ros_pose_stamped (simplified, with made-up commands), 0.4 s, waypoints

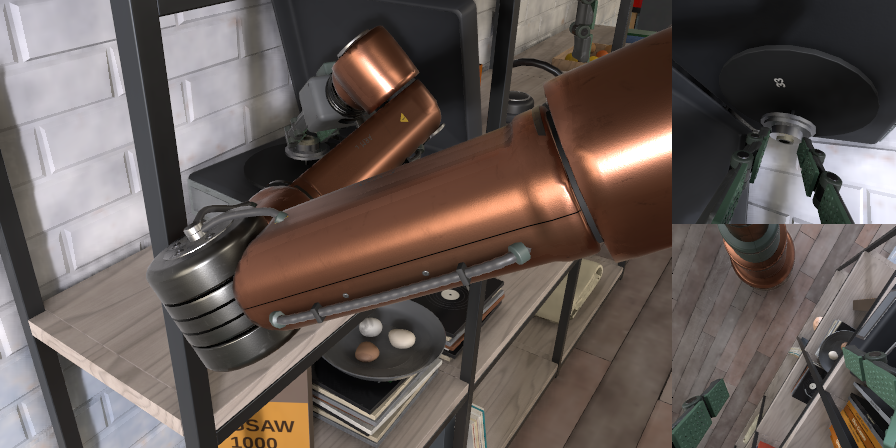R 509 37 290, 0 0 -100, 0 100 0, 138. L 681 441 145, 78 23 -59, -29 96 -1, 39. Camera -264 516 511, 87 -10 -48, -13 -99 -1
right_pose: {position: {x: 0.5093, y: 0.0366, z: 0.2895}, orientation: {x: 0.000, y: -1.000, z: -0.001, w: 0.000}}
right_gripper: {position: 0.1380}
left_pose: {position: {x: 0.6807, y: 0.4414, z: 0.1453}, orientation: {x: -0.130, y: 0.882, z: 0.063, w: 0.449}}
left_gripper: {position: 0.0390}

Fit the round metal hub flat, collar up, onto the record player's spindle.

right_pose: {position: {x: 0.5093, y: 0.0367, z: 0.2895}, orientation: {x: 0.000, y: -1.000, z: -0.001, w: 0.000}}
left_pose: {position: {x: 0.6811, y: 0.4430, z: 0.1264}, orientation: {x: -0.130, y: 0.881, z: 0.063, w: 0.450}}
left_gripper: {position: 0.0279}
